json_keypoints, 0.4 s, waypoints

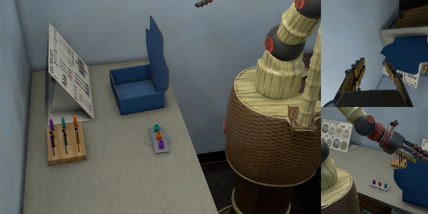R 307 -391 452, 63 -49 -61, 10 83 -55, 63. Base. Camera 367 1310 1193, 5 -79 -61, -100 -6 0
{"arm": {"points": [231.7, -332.6, 525.7, 302.7, -425.1, 475.3, 311.0, -356.7, 429.5]}, "base": [0.0, 0.0, 0.000]}

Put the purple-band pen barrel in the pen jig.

{"arm": {"points": [319.7, -286.3, 537.5, 399.2, -347.3, 467.8, 383.1, -317.9, 438.1]}}
